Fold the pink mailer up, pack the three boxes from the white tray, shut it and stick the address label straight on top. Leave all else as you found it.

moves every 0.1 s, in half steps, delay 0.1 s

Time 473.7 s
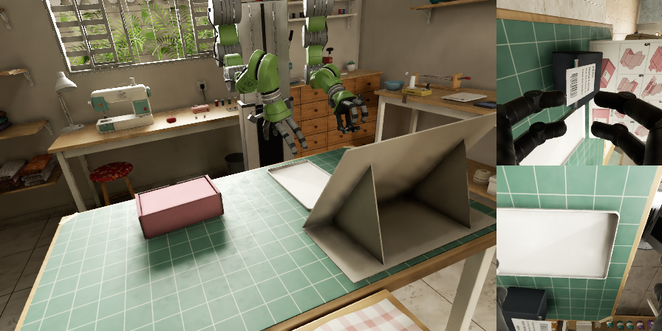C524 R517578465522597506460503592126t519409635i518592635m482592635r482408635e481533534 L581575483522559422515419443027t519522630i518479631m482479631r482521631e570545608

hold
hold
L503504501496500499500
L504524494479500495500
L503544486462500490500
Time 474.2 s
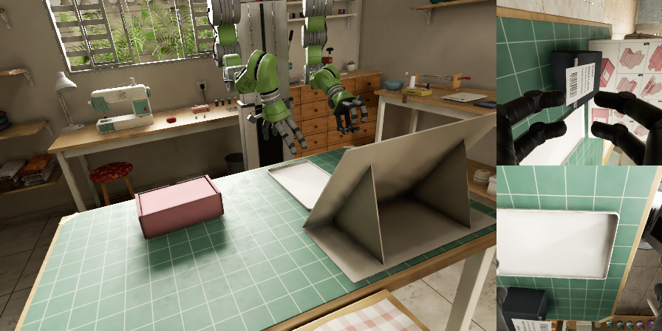C524 R517578465522597506460503592126t519409635i518592635m482592635r482408635e481533534 L581576482523556420515417446027t519522631i518479631m482479631r482521631e570545608

L499546485460500489500
L498540488465500491500
L500536487468502493500
L501534485472502493500
L501532480475500494500
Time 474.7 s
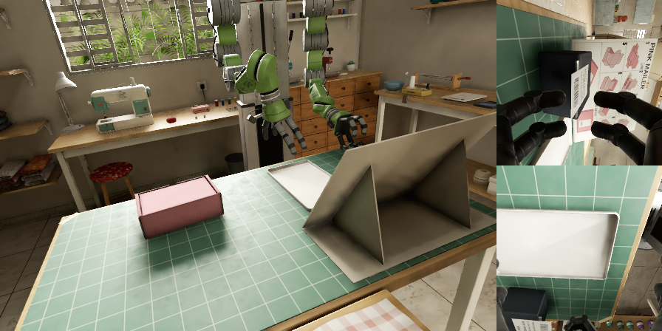C524 R516578465522597506460503592126t519409635i518592635m482592635r482408635e481533534 L582587477526526407507404475027t519522631i518479631m482479631r482521631e571549610

L504526475479500495500
L504514469486502497500
L507504468
L509502467
L509502471
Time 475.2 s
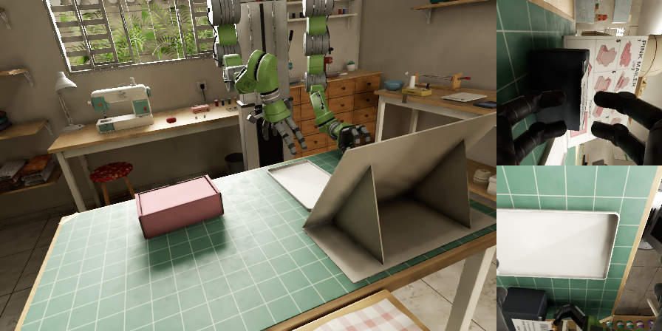C524 R516578465522597506460503592126t519409635i518592635m482592635r482408635e481533534 L583591469526514404504401487027t519522631i518479631m482479631r482521631e569553601

L505500485
L501498497
hold
hold
Lt500495500i500504500m500504500r500496500
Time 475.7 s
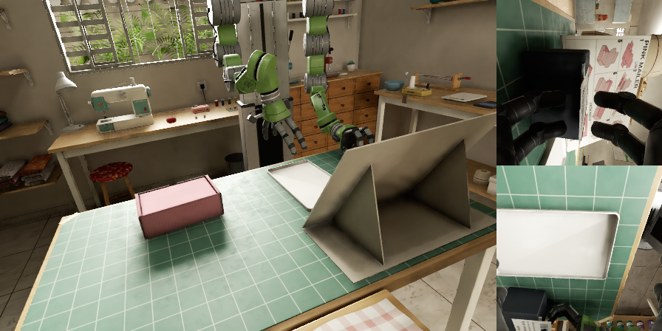C524 R516578465522597506460503592126t519409635i518592635m482592635r482408635e481533534 L584591466526514404504401487027t519522631i518479631m482479631r482521631e569554597

Lt500494500i500505500m500505500r500495500
Li500505500m500505500r500495500
Lt500497500i500505500m500505500r500495500
Lt500498500i500505500m500505500r500495500
Lt500498500i500505500m500505500r500495500
